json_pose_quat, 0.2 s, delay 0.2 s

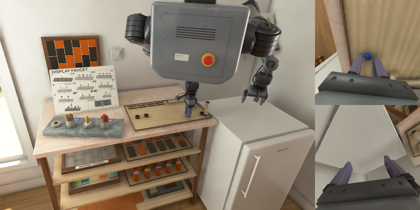R 389 -359 189, 47 0 -88, 0 100 0, 94. L 394 12 32, 0 0 -100, 92 39 0, 32. Base. Camera -861 -42 766, 86 18 -48, 23 -97 4
{"right": {"position": [0.389, -0.359, 0.189], "rotation": [0.241, 0.002, 0.971, 0.001], "gripper": 0.094}, "left": {"position": [0.394, 0.012, 0.032], "rotation": [0.001, -0.552, -0.834, 0.000], "gripper": 0.032}, "base": [0.000, 0.000, 0.000]}

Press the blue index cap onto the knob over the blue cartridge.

{"left": {"position": [0.394, 0.013, 0.022], "rotation": [0.001, -0.552, -0.834, -0.001], "gripper": 0.000}}
